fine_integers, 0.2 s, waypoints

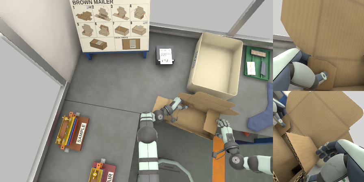R 492 -118 900, 49 13 -86, 86 12 50, 57, tips 15 4 104, 17 73 105, 3 73 105, -11 73 102. L 604 42 863, 10 -93 -36, -94 4 -34, 2, tips 15 -33 102, 19 -50 105, 3 -47 104, -10 -45 101. Base. Camera 304 301 1827, 32 6 -94, 17 -98 0
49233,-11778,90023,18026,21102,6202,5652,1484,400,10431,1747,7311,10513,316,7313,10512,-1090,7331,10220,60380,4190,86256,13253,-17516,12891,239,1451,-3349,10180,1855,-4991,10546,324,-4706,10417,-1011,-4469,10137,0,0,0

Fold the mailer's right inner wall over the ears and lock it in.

49339,-11404,89936,17694,21365,6344,4067,1922,948,10432,1745,7331,10512,322,7252,10517,-1087,7351,10220,60242,3995,85872,13309,-17510,12935,0,1431,-4387,9812,1694,-3852,10139,352,-4305,10231,-1058,-4311,10073,-3,-2,-1
